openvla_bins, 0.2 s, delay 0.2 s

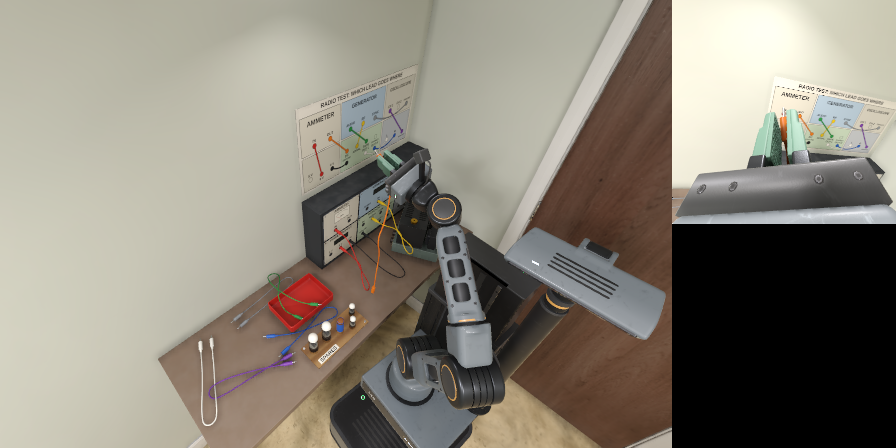R 118 -151 779, -62 -68 40, 77 -63 11, 11. Base. Camera 1039, 1 -73 -68

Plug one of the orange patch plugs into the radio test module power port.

131 153 167 112 138 122 0 128 128 128
